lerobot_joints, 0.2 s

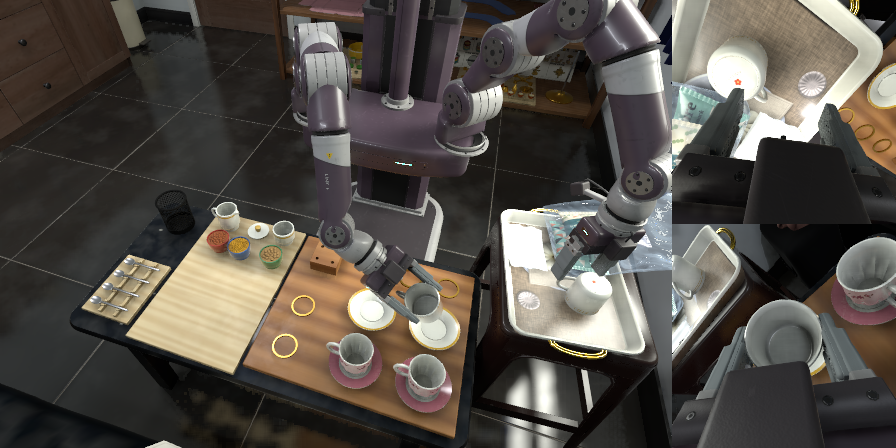R joints -26 44 29 77 -78 -46 62, 477 192 141, 11 84 -53, 85 -36 -39, 68. L joints 46 25 11 103 7 41 -23, 349 460 201, 6 -6 -100, 47 -88 8, 78. Torso joints 368. Base. Camera 937 179 822, -64 -23 -73, -33 94 -1
{"right_j1.pos": -26.1, "right_j2.pos": 44.4, "right_j3.pos": 29.5, "right_j4.pos": 76.6, "right_j5.pos": -78.1, "right_j6.pos": -46.3, "right_j7.pos": 62.2, "right_grip.pos": 72, "left_j1.pos": 45.9, "left_j2.pos": 25.2, "left_j3.pos": 11.0, "left_j4.pos": 102.7, "left_j5.pos": 7.1, "left_j6.pos": 41.2, "left_j7.pos": -23.0, "left_grip.pos": 83, "t1.pos": 368.2, "forward.pos": 0.0, "left.pos": 0.0, "turn_left.pos": 0.0}

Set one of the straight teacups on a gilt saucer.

{"right_j1.pos": -30.7, "right_j2.pos": 43.9, "right_j3.pos": 31.8, "right_j4.pos": 74.3, "right_j5.pos": -76.3, "right_j6.pos": -37.3, "right_j7.pos": 48.5, "right_grip.pos": 57, "left_j1.pos": 48.4, "left_j2.pos": 29.4, "left_j3.pos": 10.6, "left_j4.pos": 98.3, "left_j5.pos": 0.1, "left_j6.pos": 41.6, "left_j7.pos": -22.2, "left_grip.pos": 83, "t1.pos": 368.2, "forward.pos": 0.0, "left.pos": 0.1, "turn_left.pos": 0.0}
